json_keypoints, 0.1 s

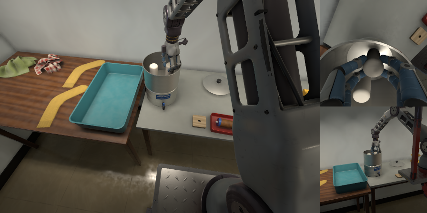R 841 226 248, 1 0 -100, -82 -58 0, 27, tips 19 -22 146, 18 21 146, -18 21 145, -18 -22 146. Base. Camera 228 200 729, 57 8 -82, 13 -99 0
{"arm": {"points": [840.6, 226.6, 368.0, 860.4, 239.9, 248.0, 822.1, 212.8, 247.9], "thumb": [18.9, -22.0, 145.6], "index": [18.4, 21.0, 145.5], "middle": [-18.4, 21.1, 145.2], "ring": [-18.4, -22.3, 145.7]}, "base": [0.0, 0.0, 0.000]}

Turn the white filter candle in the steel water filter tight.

{"arm": {"points": [839.8, 226.5, 370.0, 859.6, 240.1, 250.0, 820.9, 212.5, 249.9], "thumb": [18.9, -23.0, 145.6], "index": [18.4, 22.1, 145.6], "middle": [-18.4, 22.2, 145.2], "ring": [-18.4, -23.6, 145.8]}, "base": [0.0, -0.2, 0.000]}
